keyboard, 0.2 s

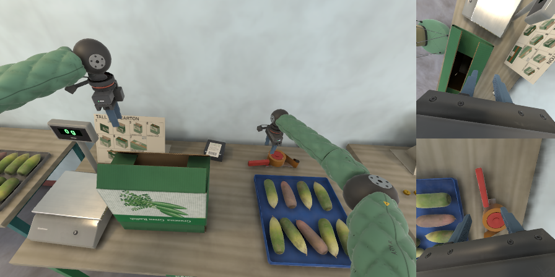R 369 756 758, 0 100 0, -15 0 99, 65. L -305 394 518, 0 100 0, -15 0 99, 35. Base. Camera 915, 2 68 74, 100 -2 0

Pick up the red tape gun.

R> d1
